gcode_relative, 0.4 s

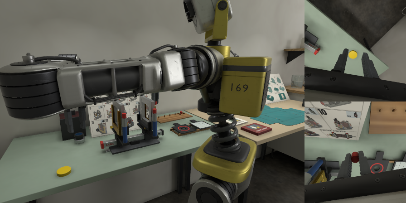R 482 -278 170, 1 0 -100, -20 -98 0, 18. L 380 320 222, 0 0 -100, 0 100 0, 34. Base. Camera -161 613 450, 58 -78 -24, -80 -60 -1

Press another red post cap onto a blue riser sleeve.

T1 G91 G1 X22.2 Y100.9 Z39.1 A-0.1 B-0.1 C-5.2 S0.4
